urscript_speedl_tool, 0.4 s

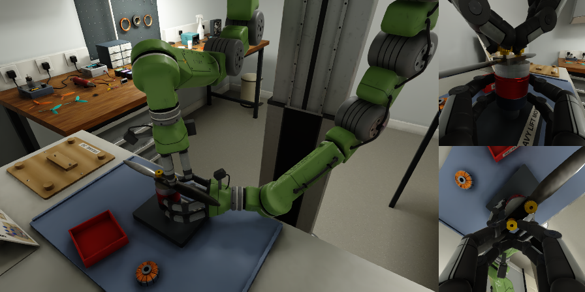R -93 388 457, 8 100 2, -25 0 97, 13, tips 19 -14 146, 18 15 146, -18 6 143, -18 -6 142. L -121 463 464, -100 0 5, 5 0 100, 49, tips 18 32 146, 18 -33 146, -18 -34 146, -18 33 146. Base. Camera 549, 0 56 83, 100 0 0

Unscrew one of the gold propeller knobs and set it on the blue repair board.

speedl(in_tool([0.015, 0.032, 0.001, -0.16, 0.00, -2.07]), a=5) # right
rq_move(255) # right
set_thumb([0.000, 0.000, 0.000]) # right
set_index([0.000, 0.000, 0.000]) # right
set_middle([0.000, 0.000, 0.000]) # right
set_ring([0.000, 0.000, 0.000]) # right
speedl(in_tool([0.000, 0.000, 0.000, 0.00, 0.00, 0.00]), a=5) # left
rq_move(185) # left
set_thumb([0.000, 0.000, 0.000]) # left
set_index([0.000, 0.000, 0.000]) # left
set_middle([0.000, 0.000, 0.000]) # left
set_ring([0.000, 0.000, 0.000]) # left
set_base([0.000, 0.000, 0.000])
